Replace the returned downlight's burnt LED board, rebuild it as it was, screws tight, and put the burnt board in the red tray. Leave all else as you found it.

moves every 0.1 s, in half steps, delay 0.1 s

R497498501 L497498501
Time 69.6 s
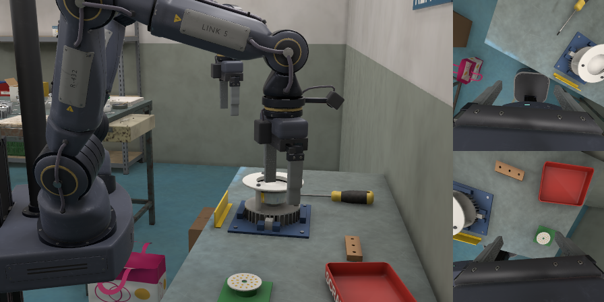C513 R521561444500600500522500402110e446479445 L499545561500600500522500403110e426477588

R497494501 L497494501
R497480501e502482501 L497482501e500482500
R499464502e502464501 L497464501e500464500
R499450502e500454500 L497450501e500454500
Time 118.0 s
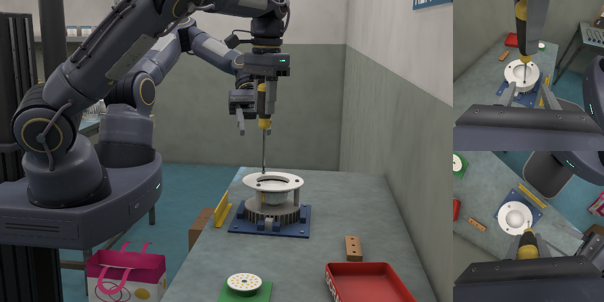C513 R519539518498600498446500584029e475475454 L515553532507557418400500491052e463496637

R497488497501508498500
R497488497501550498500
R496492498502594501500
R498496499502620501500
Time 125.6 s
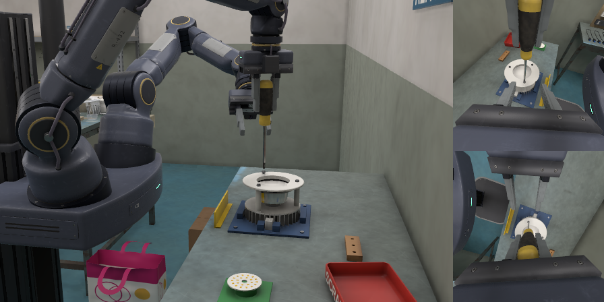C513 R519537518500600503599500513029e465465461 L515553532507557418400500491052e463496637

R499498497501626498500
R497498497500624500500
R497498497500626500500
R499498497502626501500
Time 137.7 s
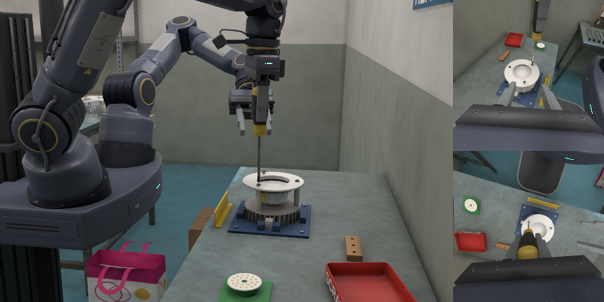C513 R514539495497600500495500600029e459466443 L515553532507557418400500491052e463496637

R498498499500624500500
R498498499500624500500
R498498499500626500500
R498498499500624500500
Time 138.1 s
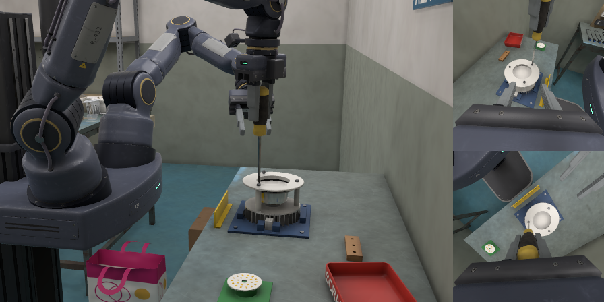C513 R515538495497600503575500566029e456462447 L515553532507557418400500491052e463496637

R500498500500626500500
R500498500500624500500
R499498497501624498500
R497498497501626498500
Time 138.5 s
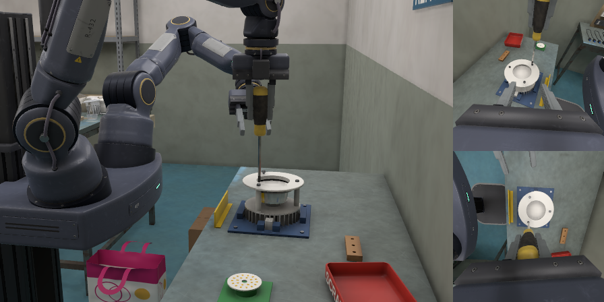C513 R515538496501600504599500484029e452459451 L515553532507557418400500491052e463496637

R497498497502626501500
R498498499502624501500
R501498498500624500500
R499498497500624500500
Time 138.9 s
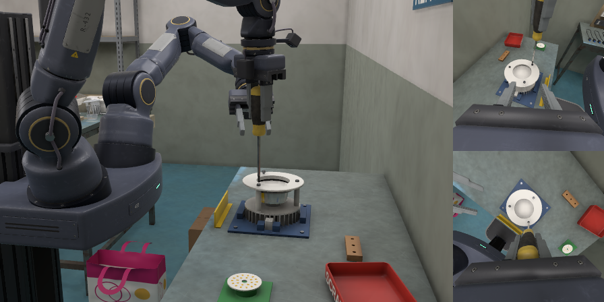C513 R515538495504600502548500412029e449457455 L515553532507557418400500491052e463496637

R497500497500624500500
R496500498501628498500
R496498498501626498500
R497498497502626501500
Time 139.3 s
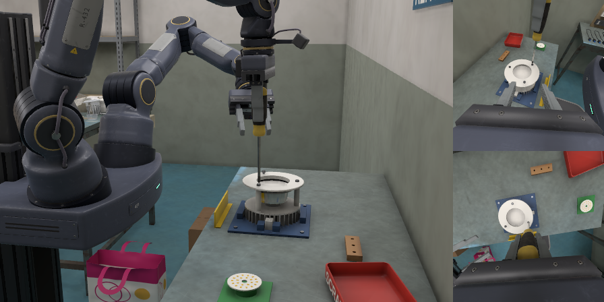C513 R515539495504600498462500407029e447455461 L515553532507557418400500491052e463496637

R497498497502626501500
R496500498500624500500
R496498500501622498500
R496498498501626498500
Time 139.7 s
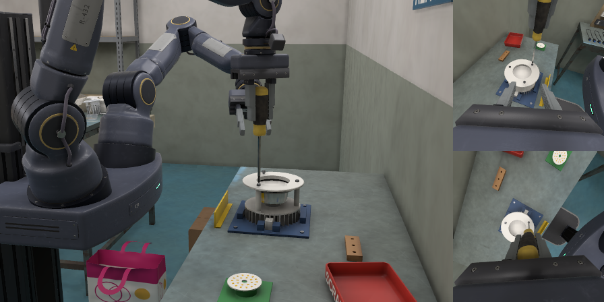C513 R515539495501600496404500472029e446455467 L515553532507557418400500491052e463496637

R496498498500626500500
R496498498500626500500
R496498498500624500500
R496500498500618500500e493502543
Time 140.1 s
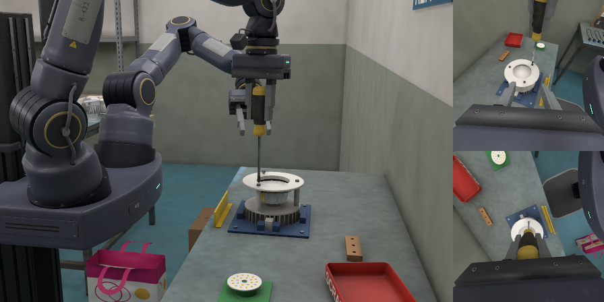C513 R515538495498600497425500567029e445454475 L515553532507557418400500491052e463496637

R496506498500576500500e494504541
R497512501500520500500e496504531
R498510499500456500500e500502509
R497504497500404500500e503498484
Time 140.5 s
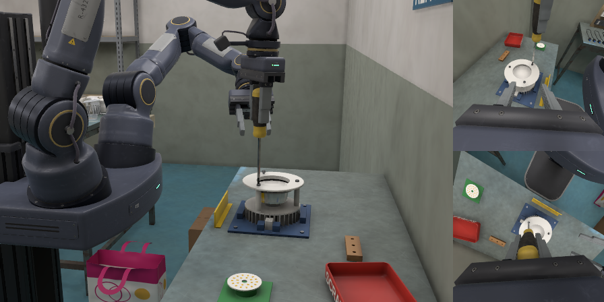C513 R514540495496600498460500592029e444455481 L515553532507557418400500491052e463497637

R498504495500378500500
R498504495500372500500
R499504497500372500500
R499502497498374499500
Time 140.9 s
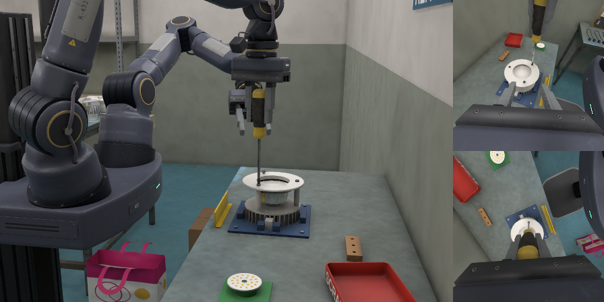C513 R515540495499600496404500528029e445454474 L515553532507557418400500491052e463496637

R499502497498374499500
R499502497500374500500
R499502497500372500500
R499502497498372499500
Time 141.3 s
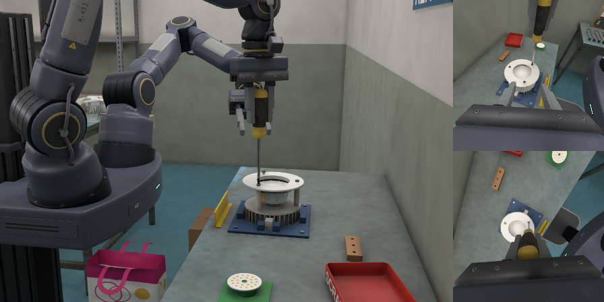C513 R515540495502600497412500453029e445454469 L515553532507557418400500491052e463497637

R499502497498374499500
R499502497500374500500
R499502497500374500500
R498502499498374499500
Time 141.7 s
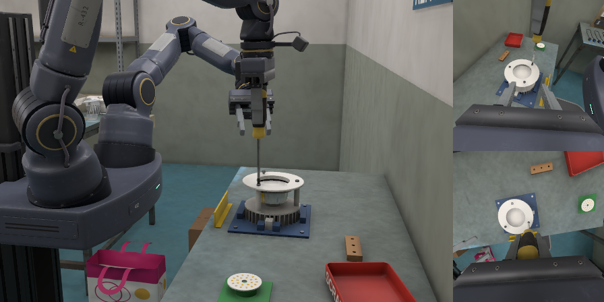C513 R515540495504600500483500402029e447455462 L515553532507557418400500491052e463497637

R498502499499372497500
R498502499499370497500
R498502499501374498500
R498502499498372499500
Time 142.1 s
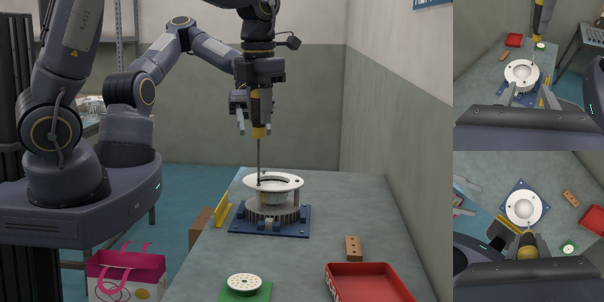C513 R515540495503600503574500433029e449457455 L515553532507557418400500491052e463497637

R498502499501372498500
R496502498501372498500
R496502498501374498500
R496502498501372498500
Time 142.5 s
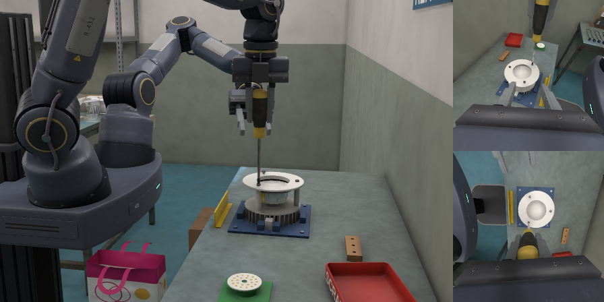C513 R515540495500600504600500504029e452459451 L515553532507557418400500491052e463497637

R496502498500372500500
R496502498500370500500
R497502497500370500500
R497502497500372500500
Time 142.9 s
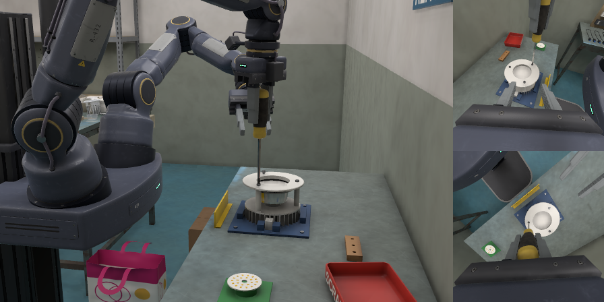C513 R514540495497600502550500587029e457463447 L515553532507557418400500491052e463496637

R497502497500370500500
R499502497500380500500
R499502497500422500500
hold
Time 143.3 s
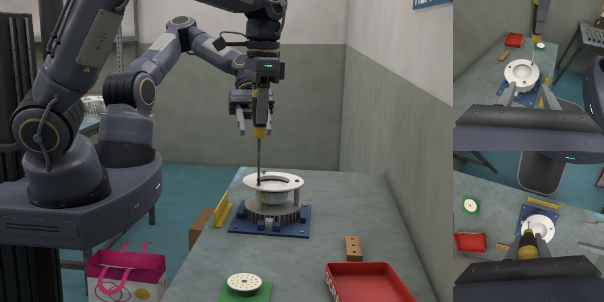C513 R514540495496600499475500597029e460465444 L515553532507557418400500491052e463496637

hold
hold
R497494497
R497488497500506500500
R496488498500548500500
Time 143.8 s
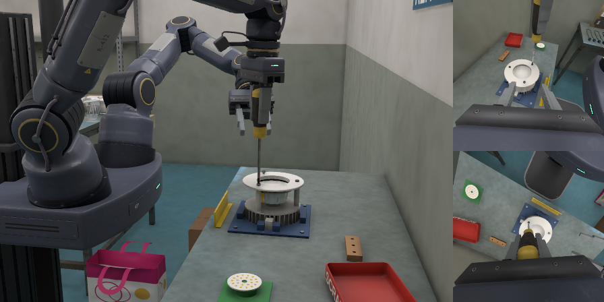C513 R514540495496600498462500593029e460466444 L515553532507557418400500491052e463497637

R497494501501594498500
R500496500501622498500
R498496499501626498500
R498498499502624501500
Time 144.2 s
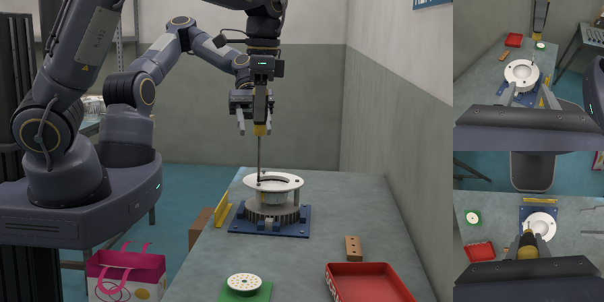C513 R514538495496600500517500599029e457464446 L515553532507557418400500491052e463496637

R498500499502626501500
R498498499500624500500
R498498499500626500500
R498498499500626500500
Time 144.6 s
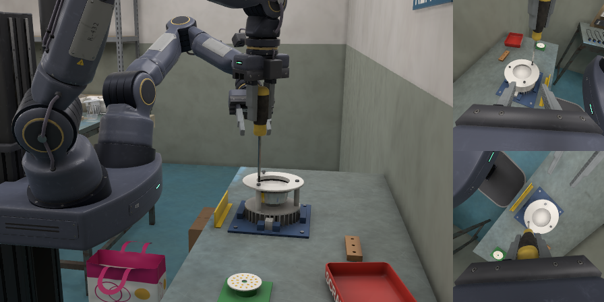C513 R515538495498600504587500549029e454461449 L515553532507557418400500491052e463496637

R500498500500626500500
R498498499500626500500
R498498499501624498500
R499498497500624500500
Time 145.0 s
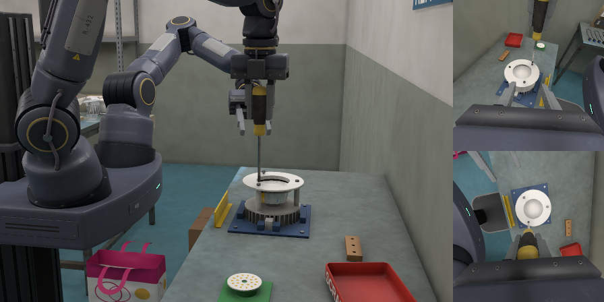C513 R515538496502600504592500461029e450458453 L515553532507557418400500491052e463496637

R499498497502624501500
R499498497502626501500
R497498497501624498500
R497498497500626500500
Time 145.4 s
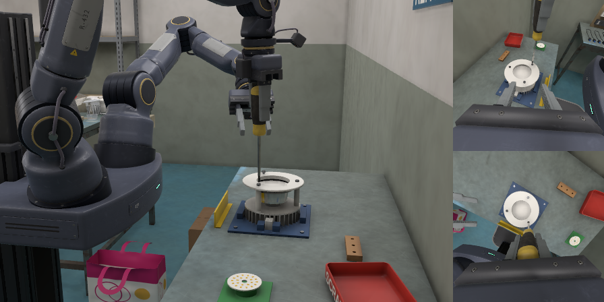C513 R515538495504600501529500404029e447456458 L515553532507557418400500491052e463496637

R497498497500626500500
R496500498500624500500
R496500498501624498500
R496498498501624498500
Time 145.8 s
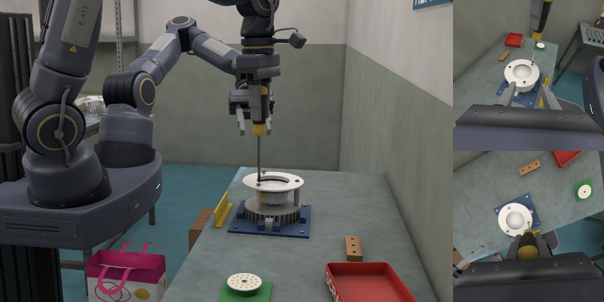C513 R515538495503600497442500419029e446455464 L515553532507557418400500491052e463496637

R497498497502624501500
R497498497502624501500
R496498498500624500500
R496498500500624500500
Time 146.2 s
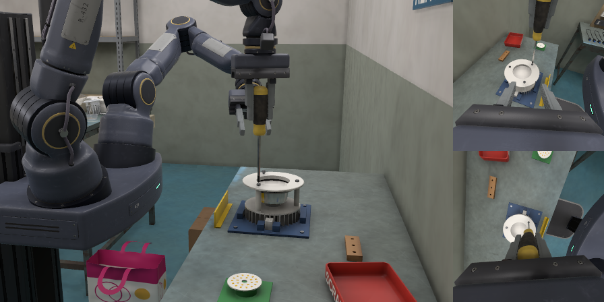C513 R515538495500600496400500495029e445454470 L515553532507557418400500491052e463496637

R496500500501624498500
R496500498501626498500
R496500498500614500500e495504540
R498506499500574500500
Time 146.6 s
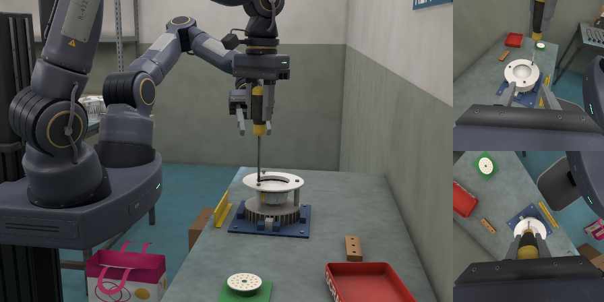C513 R514538495497600498434500575029e444454477 L515553532507557418400500491052e463496637

R498512499500524500500e502504525
R497508497500454500500
R497504497500404500500
R497504497500378500500
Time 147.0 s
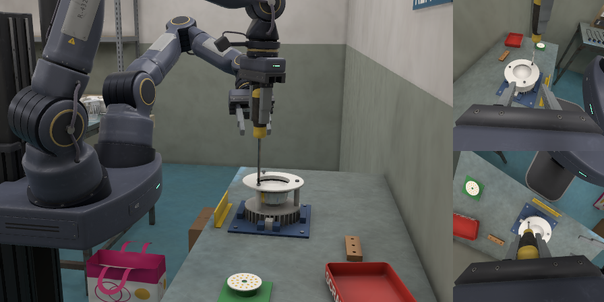C513 R514540495497600498450500587029e444455481 L515553532507557418400500491052e463496637

R499504497500374500500
R499504497498374499500
R499504497498372499500
R500504496500372500500
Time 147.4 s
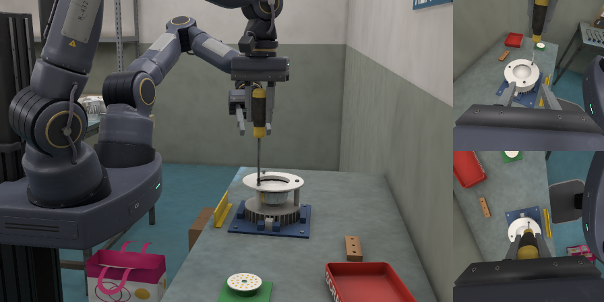C513 R515540495500600496402500518029e445454474 L515553532507557418400500491052e463497637

R500504496500374500500
R499504497498370499500
R498504499498370499500
R499504497498374499500
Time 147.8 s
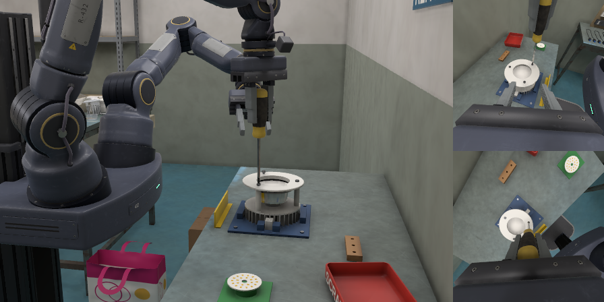C513 R515540495503600497425500434029e446454467 L515553532507557418400500491052e463497637

R499504497500372500500
R499502497500372500500
R498502499499370497500
R498502499499372497500
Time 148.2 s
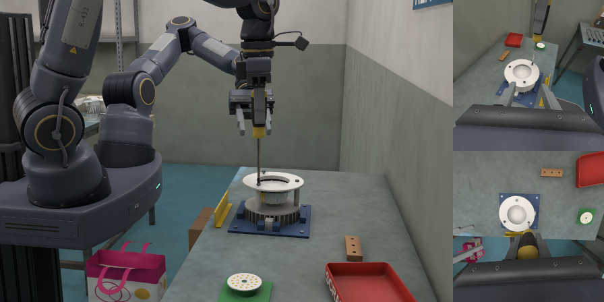C513 R515540495504600500505500400029e447455460 L515553532507557418400500491052e463497637

R498502499499372497500
R498502499500372500500
R498502499501374498500
R496502498501370498500
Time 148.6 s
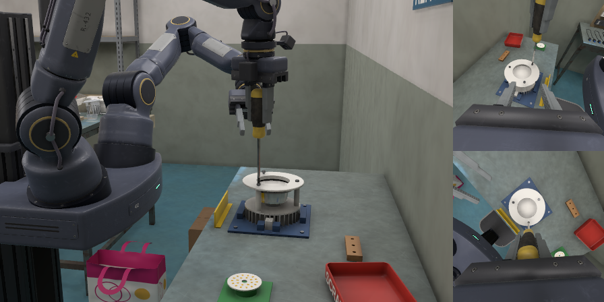C513 R515540495502600503580500441029e450457455 L515553532507557418400500491052e463497637

R496502498501372498500
R496502498500372500500
R496502498500372500500
R496502498500370500500
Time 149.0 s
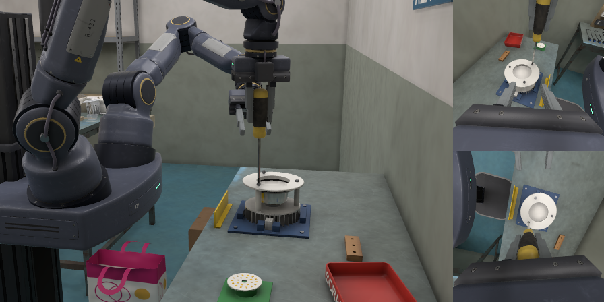C513 R515540495498600504593500537029e454461449 L515553532507557418400500491052e463496637

R496502498500370500500
R497502497500374500500
R497502497500372500500
R497502497500372500500
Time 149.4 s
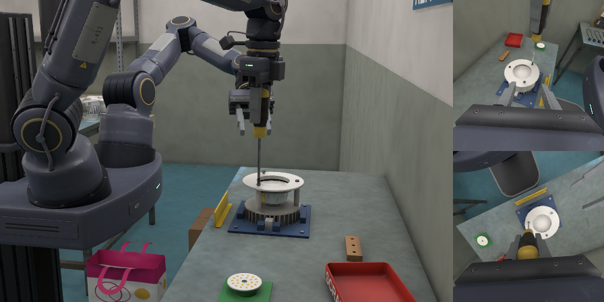C513 R514540495496600501539501592029e457463447 L515553532507557418400500491052e463496637

R497502497500378500500
R497502497500422500500
hold
hold
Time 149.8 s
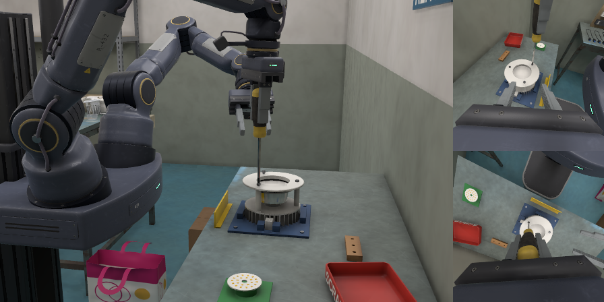C513 R514540495496600498464501593029e460466444 L515553532507557418400500491052e463496637

hold
R499494497
R499488497500506500500
R497488497500548500500
R496494498501594498500
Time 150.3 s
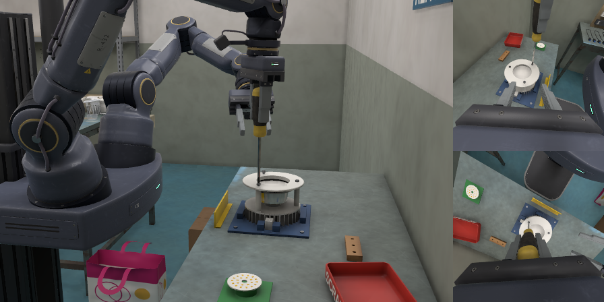C513 R514539495496600498464500593029e460466444 L515553532507557418400500491052e463497637

R497496501501620498500
R497496501502624501500
R500498500502626501500
R498500499500626500500
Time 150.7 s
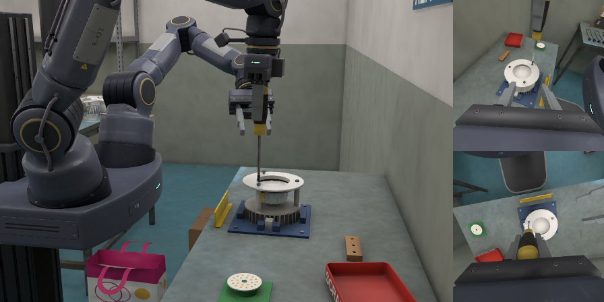C513 R514538495496600502549500587029e456462447 L515553532507557418400500491052e463496637

R498498499500624500500
R498498499500626500500
R498498499500624500500
R498498499500626500500
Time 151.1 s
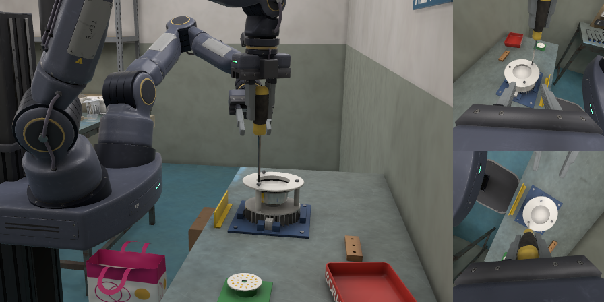C513 R515538495499600504599500517029e452459451 L515553532507557418400500491052e463496637

R499498497500624500500
R499498497501626498500
R499498497501624498500
R498498499502626501500
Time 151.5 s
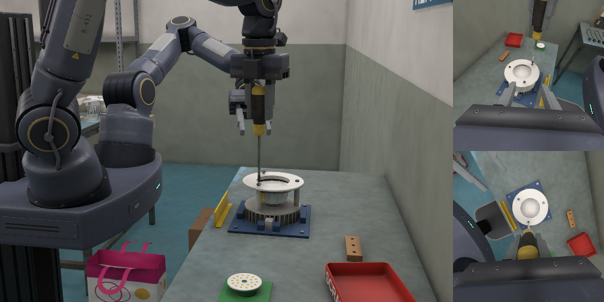C513 R515538495503600503582500443029e449457454 L515553532507557418400500491052e463496637

R498498499502626501500
R499500497500624500500
R497498497500626500500
R497498497500624500500
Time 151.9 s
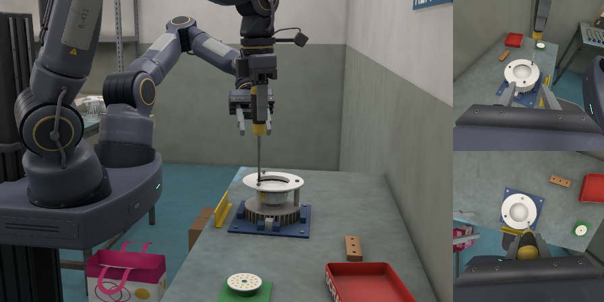C513 R515538495504600500505500400029e447455459 L515553532507557418400500491052e463496637

R497498497500626500500
R496498498501626498500
R496498498501628498500
R496500498500624500500
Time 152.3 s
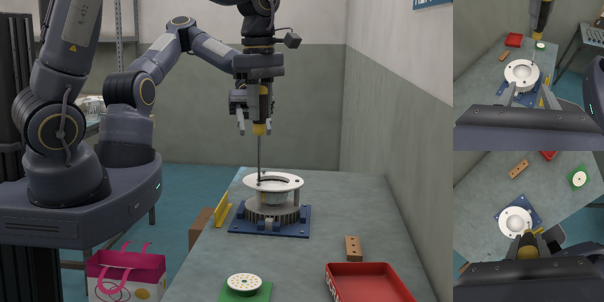C513 R515538495503600497425500434029e446454465 L515553532507557418400500491052e463496637

R496500498502624501500
R496498498501624498500
R496498498501626498500
R496498498500624500500
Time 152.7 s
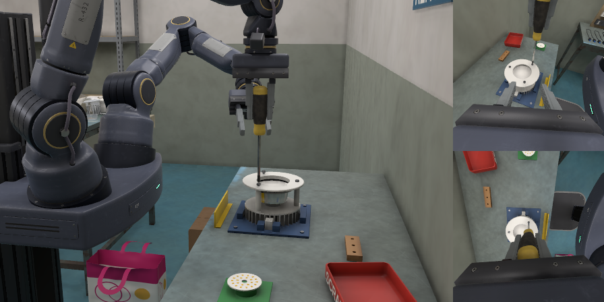C513 R515538495499600496401500517029e445454472 L515553532507557418400500491052e463496637

R496498498500626500500
R496500498500616500500e495504540
R496506498501574498500
R498512499501522498500e500504524
